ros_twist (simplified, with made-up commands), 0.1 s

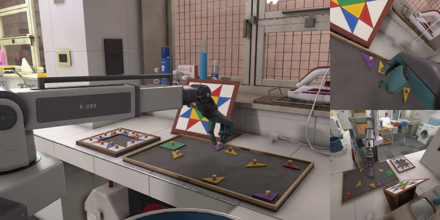R 702 -349 933, 0 1 -100, 84 -54 0, 22, tips 15 29 122, 23 66 123, 6 66 123, -9 32 78, -18 32 70. Base. Camera -388 -659 1307, 87 44 -21, 44 -90 -3

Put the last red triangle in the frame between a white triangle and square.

twist: {linear: {x: -0.010, y: -0.241, z: 0.001}, angular: {x: -0.06, y: 0.01, z: -0.09}}
gripper: {position: 0.022}
thumb: {thumb_x: 0.000, thumb_y: 0.000, thumb_z: 0.000}
index: {index_x: 0.000, index_y: 0.000, index_z: 0.000}
middle: {middle_x: 0.000, middle_y: 0.000, middle_z: 0.000}
ring: {ring_x: 0.000, ring_y: 0.000, ring_z: 0.000}
little: {little_x: 0.000, little_y: 0.000, little_z: 0.000}
cmd_vel: {linear: {x: 0.000, y: 0.000}, angular: {z: 0.00}}
